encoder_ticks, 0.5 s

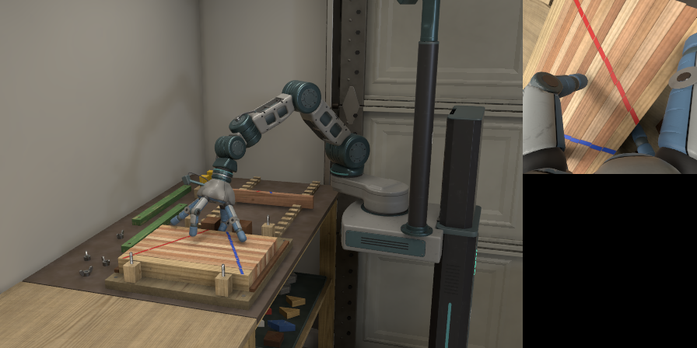R joints 26 -78 36 87 -15 29 163, 489 412 72, 9 49 -87, -16 -86 -49, 100, tips 0 -57 158, 124 0 139, 0 62 157, -124 0 138. Torso joints 582. Base. Camera -254 1741 679, 38 -88 -27, -92 -39 -1
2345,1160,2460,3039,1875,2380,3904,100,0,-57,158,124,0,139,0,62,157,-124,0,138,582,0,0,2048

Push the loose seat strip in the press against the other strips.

2339,1178,2397,3031,1858,2475,3895,90,0,-50,158,123,0,139,0,60,158,-124,0,138,582,0,0,2048
